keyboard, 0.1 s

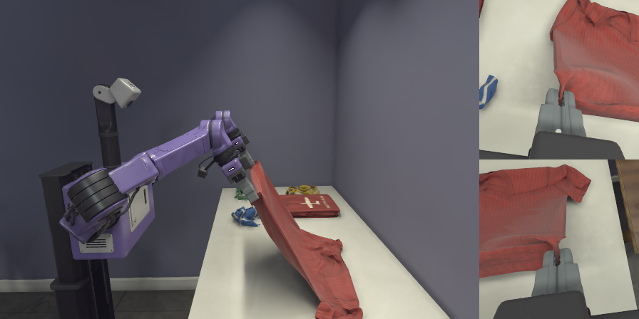R 27 290 850, 50 86 -1, -2 0 -100, 4. L 36 290 1272, 51 86 -1, -3 1 -100, 4. Base. Camera 1456, -1 21 98, 100 3 0

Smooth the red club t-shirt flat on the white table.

R> d6 r21 l2 x2 L> d6 r21 l2 x3
